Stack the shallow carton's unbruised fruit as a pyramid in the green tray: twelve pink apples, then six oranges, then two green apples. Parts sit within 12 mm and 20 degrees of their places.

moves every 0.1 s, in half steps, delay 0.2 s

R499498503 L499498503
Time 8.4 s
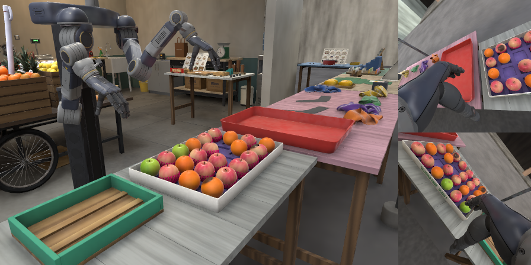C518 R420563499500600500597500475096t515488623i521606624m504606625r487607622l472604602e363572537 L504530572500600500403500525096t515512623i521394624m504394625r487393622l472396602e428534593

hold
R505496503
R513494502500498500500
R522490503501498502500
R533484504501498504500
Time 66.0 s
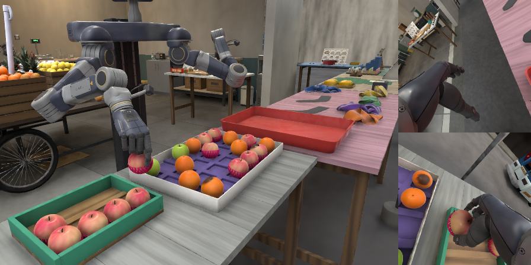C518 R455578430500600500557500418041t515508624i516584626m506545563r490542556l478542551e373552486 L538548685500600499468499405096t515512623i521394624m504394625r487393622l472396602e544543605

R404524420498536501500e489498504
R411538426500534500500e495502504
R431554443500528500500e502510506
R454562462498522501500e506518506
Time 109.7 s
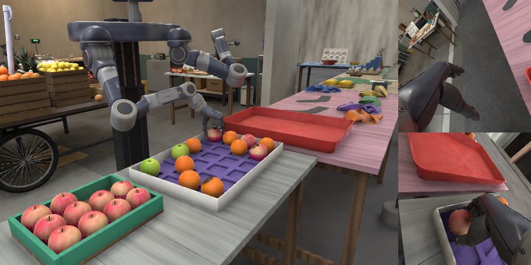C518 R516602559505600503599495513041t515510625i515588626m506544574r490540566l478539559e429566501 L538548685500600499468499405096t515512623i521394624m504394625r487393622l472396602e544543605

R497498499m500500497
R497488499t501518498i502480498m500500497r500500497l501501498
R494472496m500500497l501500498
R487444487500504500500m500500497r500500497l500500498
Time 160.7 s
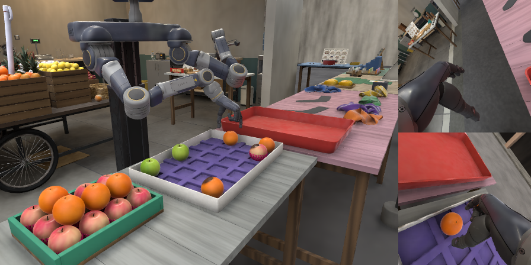C518 R532590545499600500600501499053t515500625i515593625m506543574r490540566l479539560e442554501 L538548685500600499468499405096t515512623i521394624m504394625r487393622l472396602e544543605

R498498501
hold
R496500501t500502500i500498500
R496510499t500504500i500495500r500500499l500500499
R497522499t500501500i500499500r499500500l500499500
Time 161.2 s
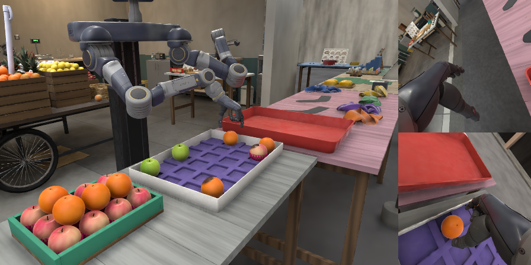C518 R534590547500600500600500499053t515500625i515593625m506543574r490540566l479539560e444554503 L538548685500600499468499405096t515512623i521394624m504394625r487393622l472396602e544543605

R497540499t500505500i500494500m500500499r500500499
R498552501t500499500i500502500m500501500r500500501
R496546501m500500501
R496528501t500502500i500496500m500500501l500501500
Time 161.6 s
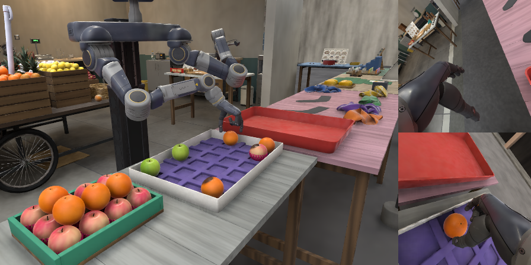C518 R534597547500600500600500499047t515504625i515588626m506543574r490540566l479539560e442556504 L538548685500600499468499405096t515512623i521394624m504394625r487393622l472396602e544543605

R497514499t499510500i500489500
Ri500489500
Rt500498500i500501500r500500499
Rt501505500i501494500m500500499r500500498l501500499
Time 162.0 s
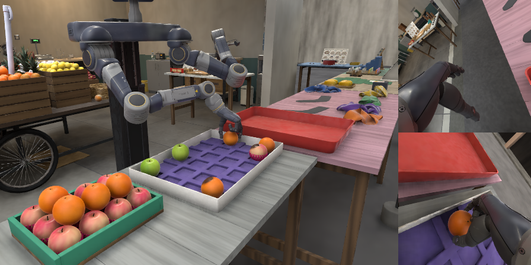C518 R534602547500600500600500499043t515506625i515585626m506544574r490540567l478539560e441560505 L538548685500600499468499405096t515512623i521394624m504394625r487393622l472396602e544543605

Rt501513499i501487499m500500497r500500497l501500497
R496496499t501519499i502481498r500500497
R495486497m500500497r500500497l501500497
R491470492t500520498i501480497m500500497r500500497l500500498e500486487
R477450476502502499500i501480498m500500497r500500497l500500498e489482474
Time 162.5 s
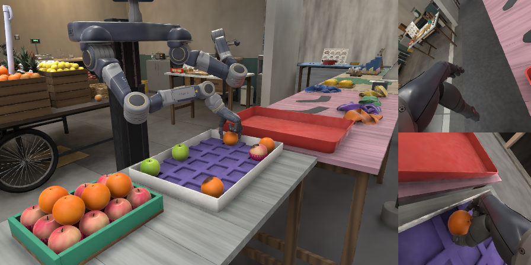C518 R533602547500600500600500499041t516508625i515583625m506544572r490540563l479539557e441560505 L538548685500600499468499405096t515512623i521394624m504394625r487393622l472396602e544543605

R460438456500508500500m500500497r500500497l500500498e472488465
R440440433500516500500t501519498m500500497r500500497l500501498e453498459
R424450415500520500500e435504454
R417460405500524500500m500500497r500501498l500501498e421508458
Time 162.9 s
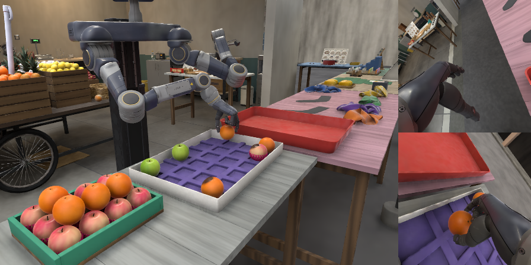C518 R527592540500600500600500495039t515509625i515583626m506544568r490540560l479540554e437557500 L538548685500600499468499405096t515512623i521394624m504394625r487393622l472396602e544543605

R413468402501528502500e418510468
R412476403501530502500m500500497r500501498l500501498e416512475
R413482402501532502500e416512481
R413484400501534502500e417512489
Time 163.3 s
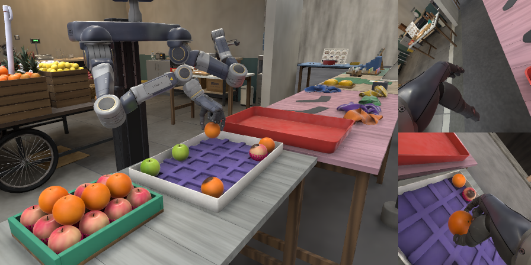C518 R510584519501600500597499475039t515509625i515582626m506544565r491541558l478541552e421559491 L538548685500600499468499405096t515512623i521394624m504394625r487393622l472396602e544543605

R413484400498534501500m500501499r499502499e418510495
R411484401498534501500e422508500
R411486401501536502500e425506503
R413486400501538502500e433502507
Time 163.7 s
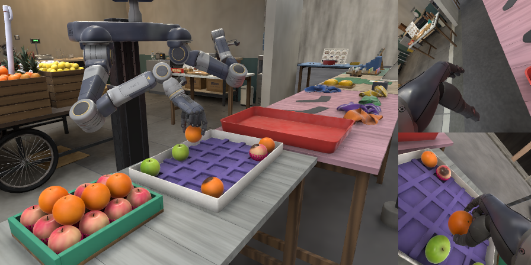C518 R491580497501600500588499452040t515509625i515582626m506544563r490542556l478542551e402562488 L538548685500600499468499405096t515512623i521394624m504394625r487393622l472396602e544543605

R413484402500538500500e437500508
R413484402498536501500e442498508
R413484402499536503500e450496508
R413484402501536502500e456492508
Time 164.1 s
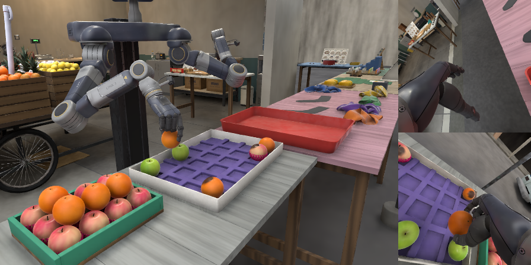C518 R475578478501600500573500432040t515509625i515582626m506545563r490543556l478542551e386564490 L538548685500600499468499405096t515512623i521394624m504394625r487393622l472396602e544543605

R413484402500534500500e458490505
R413486402498534501500e463488504
R413488402498534501500e469486502
R413490402500532500500e473486500
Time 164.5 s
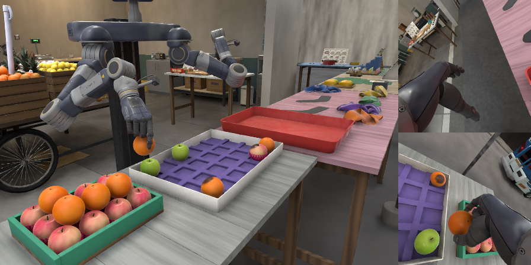C518 R454574453500600500550500413040t515509625i515582626m506545563r490543556l478542551e375562492 L538548685500600499468499405096t515512623i521394624m504394625r487393622l472396602e544543605

R413494402500530500500e477484499
R414504404498528501500e480486498
R417514407498524501500e485490499
R430530422498520501500e490498503
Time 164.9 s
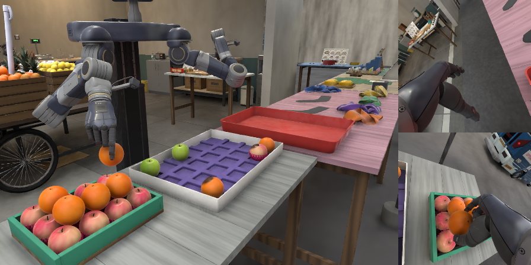C518 R436573431501600501528500404040t515509625i515582626m506545563r490543556l478542551e369559492 L538548685500600499468499405096t515512623i521394624m504394625r487393622l472396602e544543605

R447540441498516501500e496504508
R469542468e499510509
R488532489498504501500
R497516499
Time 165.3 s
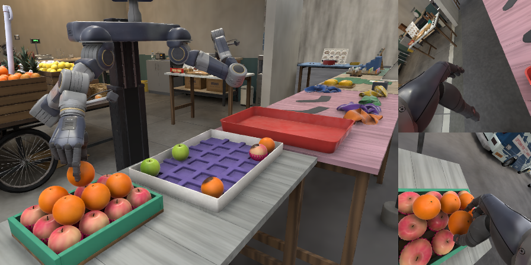C518 R422581415500600501514501401040t515509625i515582626m506545563r490543556l478542551e367558493 L538547684500600499468499405096t515512623i521394624m504394625r487393622l472396602e544543605

hold
hold
R501506504
R503514501
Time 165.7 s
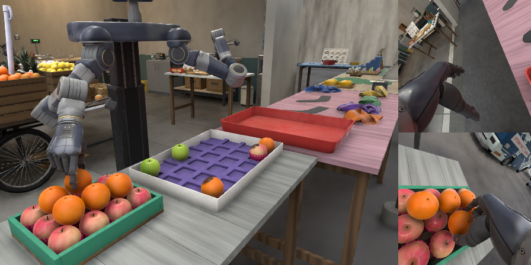C518 R421584414500600500513500401040t515509625i515582626m506545563r490543556l478542551e366560494 L538548685500600499468499405096t515512623i521394624m504394625r487393622l472396602e544543605

R503518501
R501518502t501514499i501485498
R499512503t500505500i500495500
Rt500499500i500501500
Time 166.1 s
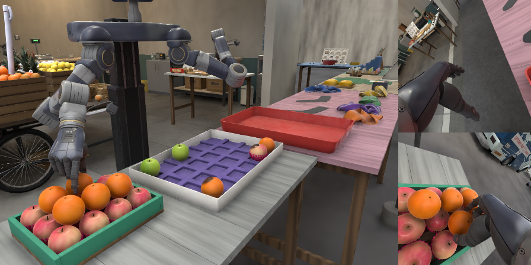C518 R422587414500600500513500401040t515509625i515582626m506545563r490543556l478542551e367561495 L538548685500600499468500405096t515512623i521394624m504394625r487393622l472396602e544543605

R499500503t500498500i500502500
R501498502t500497500i500503500
R501488502t500497500i500503500
R503472503t500496500i500505500m500500501r500500501l500500501
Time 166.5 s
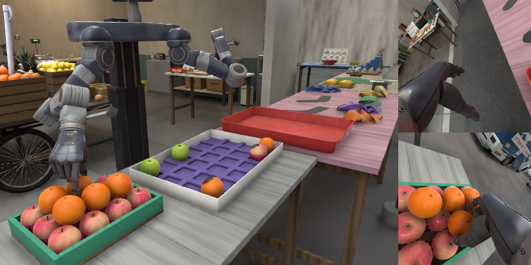C518 R421589414500600500513500401044t515506625i515585626m506545563r490543556l478542551e367562496 L538548685500600499468499405096t515512623i521394624m504394625r487393622l472396602e544543605

R512450511500496500500t500495500i501507500m500499505r500500503l501498503
R526432523500492500500i500506500m500499506r500499503l501498505e501472477
R554434543499484498500m500500506r500498506l500499503e508476479
R579450563499478498500m500500506r500499504l500500502e517486482
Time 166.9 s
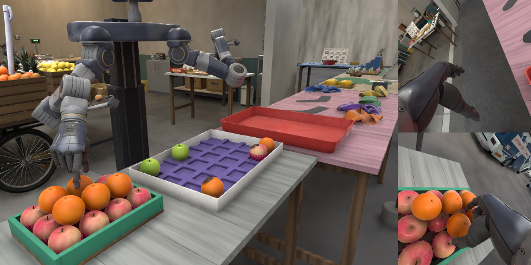C518 R423583415500600500515500401050t515502625i515590626m506544564r490542557l478541552e367560494 L538548685500600500468500405096t515512623i521394624m504394625r487393622l472396602e544543605

R593474573497474499500m500500505r500500504l500500502e525498488
R598494575497472499500m500500504r500500502e531508492
R599506577499470498500m500500502r500500502l500500502e534512493
R598512575499466498500r500500502e536512495
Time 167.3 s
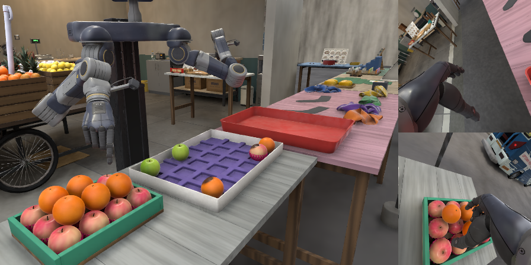C518 R439572427501600498529498404054t515500625i515594626m506544572r490541563l478540556e370557490 L538548685500600499468499405096t515512623i521394624m504394625r487393622l472396602e544543605

R598514575497464497500r500500502l500500502e538510494
R599514577497464497500l501500501e540508493
R598514575497464497500r500499501e544506492
R598512575497462497500l501499501e548502493
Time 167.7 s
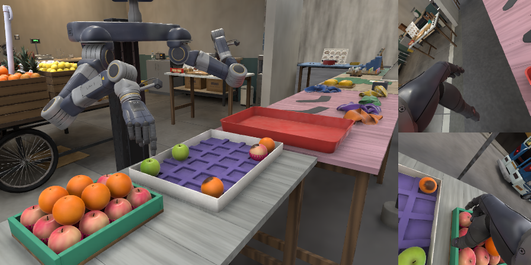C518 R463575446503600497555496416054t515500625i515594626m506544574r490541565l478540559e378560489 L538548685500600499468499405096t515512623i521394624m504394625r487393622l472396602e544543605

R596514576497462497500e552500492
R596514576497462497500e554498493
R596514576499462496500e558496492
R596512576499460496500e563492494
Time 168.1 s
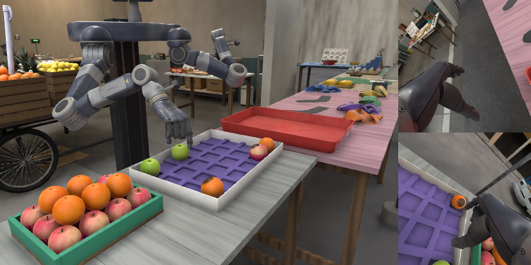C518 R485578462505600496576493436054t515500625i515594626m506544574r490540566l479539560e389560487 L538548685500600499468499405096t515512623i521394624m504394625r487393622l472396602e544543605

R598512575497460497500e566490495
R598512573496462495500e571488500
R596514574497464497500e573486504
R596512574497464497500e578482508
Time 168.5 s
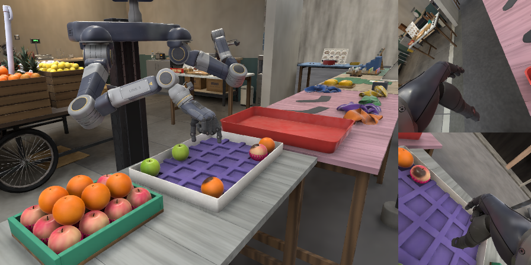C518 R505581477508600496590491458054t515500625i515594626m506544574r490540566l479539560e403558485 L538548685500600499468499405096t515512623i521394624m504394625r487393622l472396602e544543605

R598512575497464497500e582482513
R598514573496466495500e584480519
R596512574498468494500e585478527
R596512574499470496500e588476539
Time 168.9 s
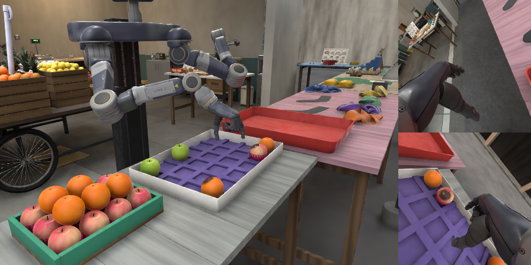C518 R529585496510599496599489488054t515500625i515594626m506544574r490540566l479539560e420554487 L538548685500600499468499405096t515512623i521394624m504394625r487393622l472396602e544543605

R598512573497472497500e592474550
R594512570497474497500e591472561
R584510563499480496500e582474564
R569508551499486496500
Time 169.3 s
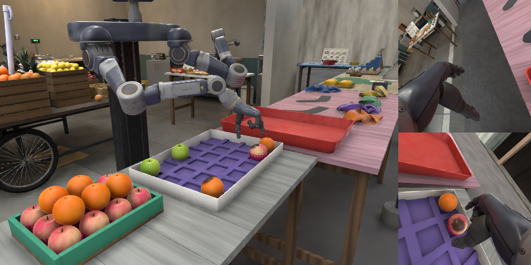C518 R551588513513599497599488511054t515500625i515594626m506544574r490540566l479539560e440549496 L538548685500600499468499405096t515512623i521394624m504394625r487393622l472396602e544543605

R547504535499492498500
R525500519
R509500508
R501498502499500498500
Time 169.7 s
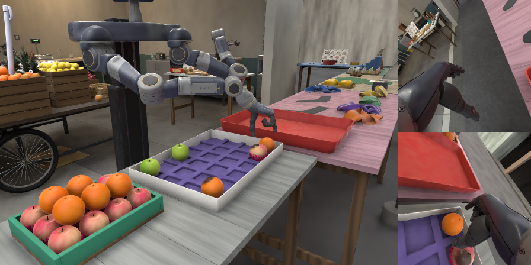C518 R565590523513599498597487521054t515500625i515594626m506544574r490540566l479539560e455543509 L538548685500600499468499405096t515512623i521394624m504394625r487393622l472396602e544543605

hold
hold
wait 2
R495498497
R492498496
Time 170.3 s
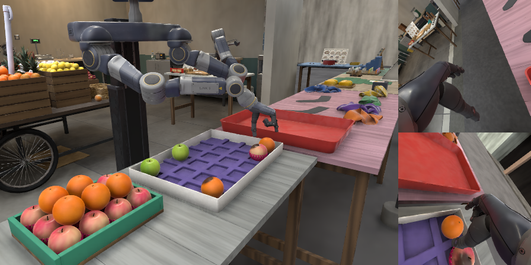C518 R566590524514599498597487521054t515500625i515594626m506544574r490540566l479539560e456543511 L538548685500600499468499405096t515512623i521394624m504394625r487393622l472396602e544543605

hold
hold
hold
R499504503500502500500t499502500i500498500
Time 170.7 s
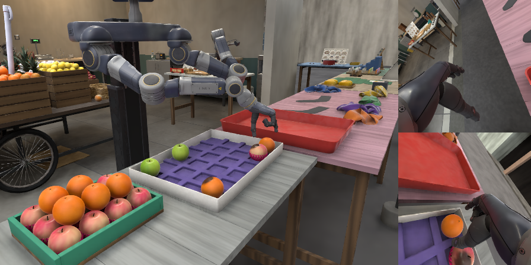C518 R566590523514599498597487520054t515500625i515594626m506544574r490540566l479539560e456543510 L538548685500600499468499405096t515512623i521394624m504394625r487393622l472396602e544543605

R501510502503506501500t500504500i501496500r500500499l500500499
R502520499504514505500t500502500i501498500r500500499l500501500
R504528499502518506500t500506500i500495500
R504538501501514504500t500499500i500501500r500500501
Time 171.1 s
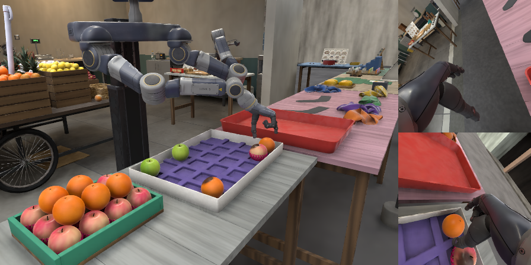C518 R566592523513599499598488517050t515502625i515591626m506544574r490540566l479539559e456543511 L538548685500600499468499405096t515512623i521394624m504394625r487393622l472396602e544543605

R504542499501508502500
R502532499i500503500l500499500
R498520501t500504500i500496500
Rt500511500i500489500
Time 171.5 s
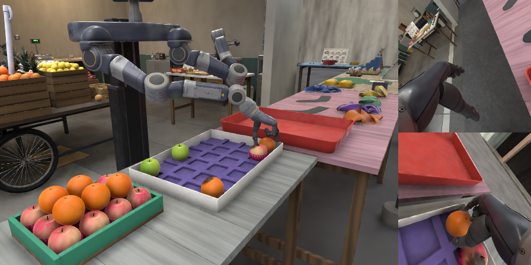C518 R568601523509600499599491508050t515503625i515591626m506544574r490540566l479540560e459544516 L538548685500600499468499405096t515512623i521394624m504394625r487393622l472396602e544543605

Rt500511500i500489500
R496498501t500501500i500494500
Rt500505500m500500499r500500499
R496498501t501512499i501488499m500500497r500500497l501501498
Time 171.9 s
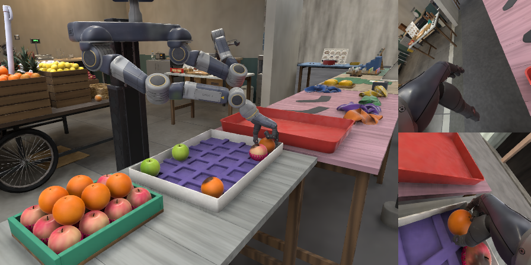C518 R568602523510600498599490508042t515508625i515586626m506544574r490540567l478539560e459544518 L538548685500600499468499405096t515512623i521394624m504394625r487393622l472396602e544543605

R496496499t500520499i501483499
R496484499m500500497r500500497l501501497
R494466500t500520498i501481498m500500497r500500497
R485438494500504500500t501519498i501480498m500500497r500500497l500500498
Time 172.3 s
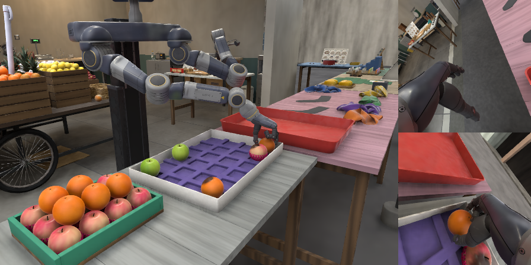C518 R568602523510600498599491508040t515509625i515584626m506544571r490540564l479540558e459544518 L538548685500600499468499405096t515512623i521394624m504394625r487393622l472396602e544543605

R474416483500510500500m500500497r500500497l500500498e481476447
R452406467502516499500i502480498m500500497r500500497l500500498e462478428
R426412453502522499500e444488419
R406434438500526500500m500500497r500501497l500501498e428500420
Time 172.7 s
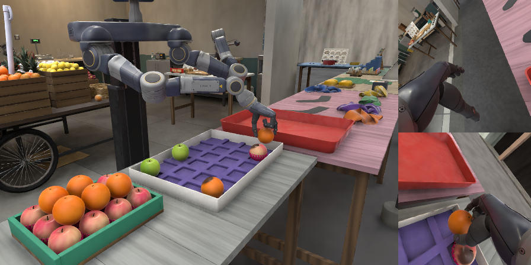C518 R564588520510599498599490503039t515510625i514584626m506544568r490540561l479540555e456542510 L538548685500600499468499405096t515512623i521394624m504394625r487393622l472396602e544543605

R395458431500528500500e420510429
R390478426501532502500e413518440
R388488427501534502500m500501498r500501499l500501498e411522451
R387490425501534502500e412524461
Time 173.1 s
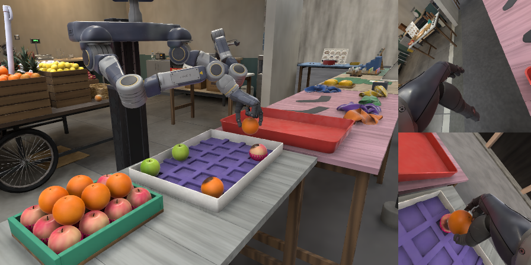C518 R544576506510599496598489483039t515510625i515584626m506544564r490541558l478541553e441542493 L538548685500600499468499405096t515512623i521394624m504394625r487393622l472396602e544543605

R387492425501536502500e412522470
R387492425500536500500r499501499e413520478
R389492425500538500500e413518484
R387494425501538502500e417518491
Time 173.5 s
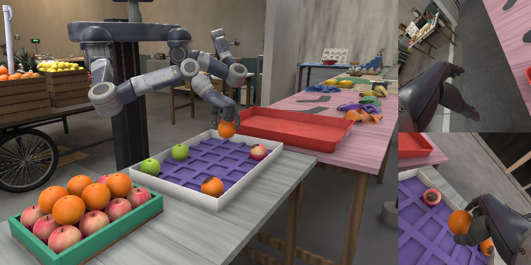C518 R520574490509599494590489458039t515510625i515583626m506545563r490541557l478542551e421547483 L538548685500600499468499405096t515512623i521394624m504394625r487393622l472396602e544543605

R387492425501538502500e419516497
R389492425500538500500e421514503
R389492425500540500500e422512506
R387494425501538502500e428510511
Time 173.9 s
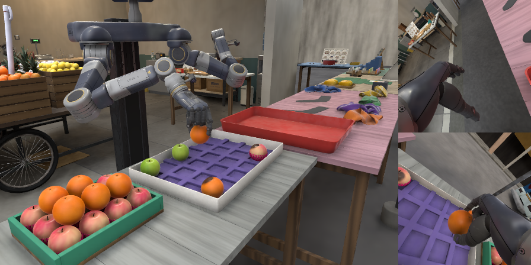C518 R496573473508599491574489434039t515510625i515583626m506545563r490542556l478542551e402552481 L538548685500600499468499405096t515512623i521394624m504394625r487393622l472396602e544543605

R387492425501536502500e429508515
R389492425500536500500e432506518
R390492426500536500500e437506519
R390492426500534500500e441504519
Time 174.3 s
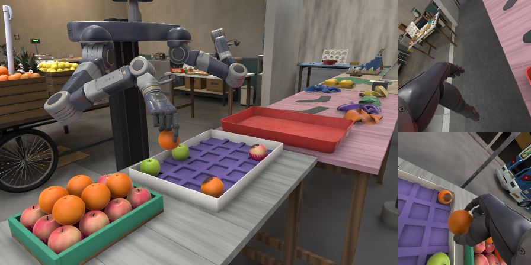C518 R472571457505599490553489416039t515510625i515583626m506545563r490542556l478542551e385554484 L538548685500600499468499405096t515512623i521394624m504394625r487393622l472396602e544543605

R390496426500530500500e444502522
R392506428500528500500e448506527
R395520431500526500500e456510531
R415540446500522500500e467520534
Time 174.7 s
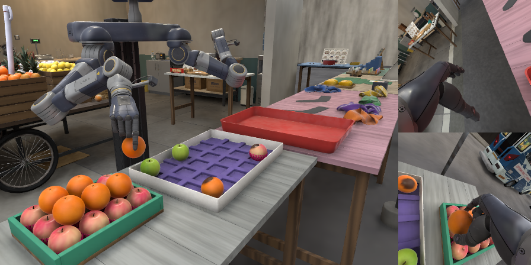C518 R448571440503599489531489405039t515510625i515583626m506545563r490542556l478542551e371556489 L538548685500600499468499405096t515512623i521394624m504394625r487393622l472396602e544543605

R439556461498518501500e479524532
R468550479498510501500
R487534494
R496516501
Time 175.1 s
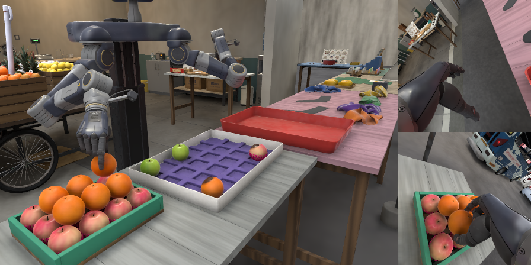C518 R432581429502599489516489402039t515510625i515583626m506545563r490542556l478542551e363560496 L538548685500600499468499405096t515512623i521394624m504394625r487393622l472396602e544543605

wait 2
R501498502
R501500502
R501506502
R499514503
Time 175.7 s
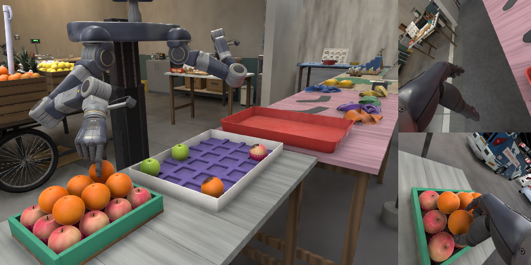C518 R431584428501599489515489402039t515510625i515583626m506545563r490542556l478542551e362562498 L538548685500600499468499405096t515512623i521394624m504394625r487393622l472396602e544543605

R499518503
R499516503t501514499i501486499r500501500
R499510503t500505500i500495500
R498504501t500499500i500501500r500499500
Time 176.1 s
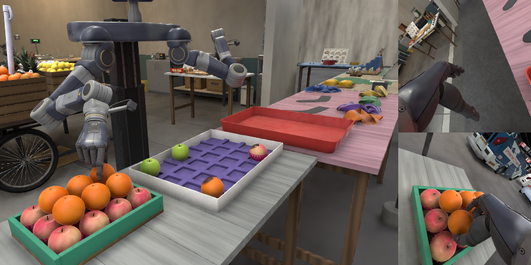C518 R432587428501599489516489402039t515510625i515583626m506545563r490542556l478542551e362563500 L538548685500600499468499405096t515512623i521394624m504394625r487393622l472396602e544543605

R498502501t500498500i500502500r500499500
R499498503t500497500i500503500
R499486504
R503470510t500496500i500504500m500500501r500500501l500500501
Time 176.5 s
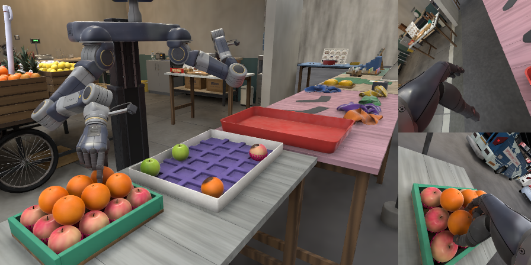C518 R431589428501599489515489402043t515507625i515586626m506545563r490542556l478542551e362564501 L538548685500600499468499405096t515512623i521394624m504394625r487393622l472396602e544543605

R512452530503500501500t500494500i500506500m500499505r500500503l500499504
R524442553504498501500m500499506r500499503l500499503e507478475
R543470581506496500500m500500506r500499507l501498505e515492482
R559508603509494501500m500500506l500500503e528512495
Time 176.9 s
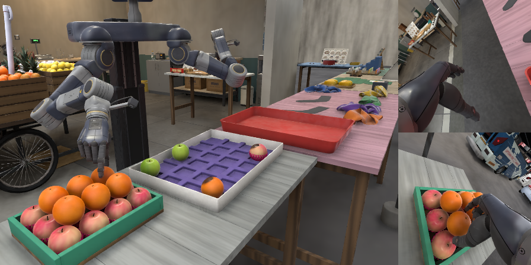C518 R433583431501599489515489402049t515503625i515590626m506545564r490542558l478541552e363563499 L538548685500600500468500405096t515512623i521394624m504394625r487393622l472396602e544543605

R564532612509494503500i500501500m500500505l500500503e538524500
R562538608509494501500r500500502l500500502e542526501
R557536597509494501500m500500502r500500502e542526501
R548532583509494501500e540520502
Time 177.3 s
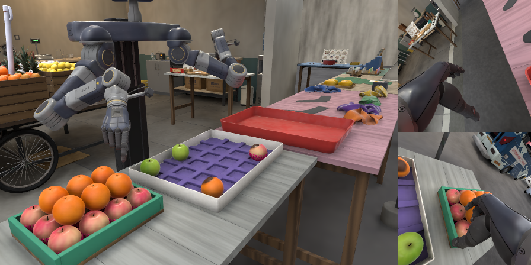C518 R444582452501600495519495402053t515500625i515593626m506544572r490540564l478540557e368564497 L538548685500600499468499405096t515512623i521394624m504394625r487393622l472396602e544543605

R534522560l501500501
R518512536
R507506516
Rl500499501
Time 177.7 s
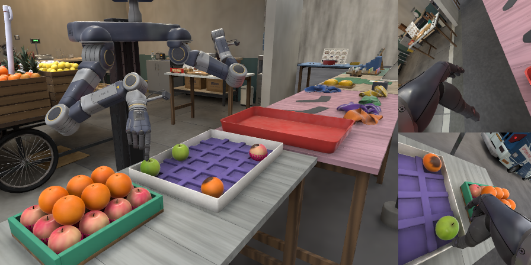C518 R455589470500600500523500403054t515500625i515594626m506544574r490540566l478540559e376569498 L538548685500600499468499405096t515512623i521394624m504394625r487393622l472396602e544543605

R498500501
hold
hold
hold
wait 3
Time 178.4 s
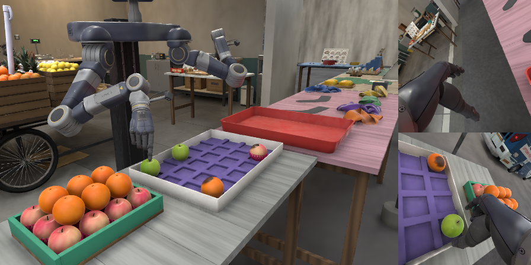C518 R456590472500600500523500403054t515500625i515594626m506544574r490540566l478539560e377570498 L538548685500600499468499405096t515512623i521394624m504394625r487393622l472396602e544543605

R499510498504500499500
R499524498506500500500t500506501i500494501m500500499r500500499l501500499
R499542498509500501500t500501500i500499500m500499500r500499500l501500500
R499552498511500501500t500507500i500493500m500500499r500500498l500500499e493512517
R498544501t501513500i501488500m500500497r500500497l500500497e492508515
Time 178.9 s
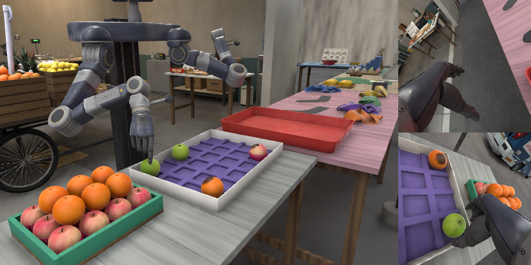C518 R456594472500600503523503403050t515503625i515591626m506544574r490540566l479539559e377570499 L538548685500600499468499405096t515512623i521394624m504394625r487393622l472396602e544543605

R498530501t500499499i500501499m500500501r500500501l500500501e494508513
R499514503t500503499i500504499r500500502l500500501
R498506501i500498500m500500501r500500501
Rt501513500i501486500m500500497r500500497l501501498
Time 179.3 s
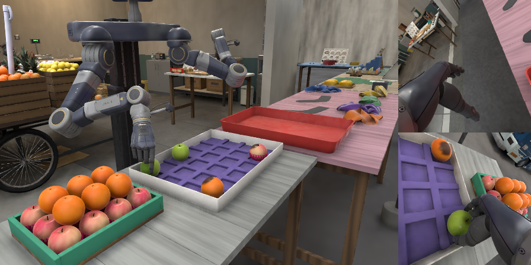C518 R456602472499600507523507403045t515506625i515587626m506543573r490540565l479539559e376573502 L538548685500600499468499405096t515512623i521394624m504394625r487393622l472396602e544543605

Rt501518499i501479499
Rm500500497r500500497l501501497
R496498501t500520498i501481498m500500497r500500497l501500498
R498486501m500500497l500500498
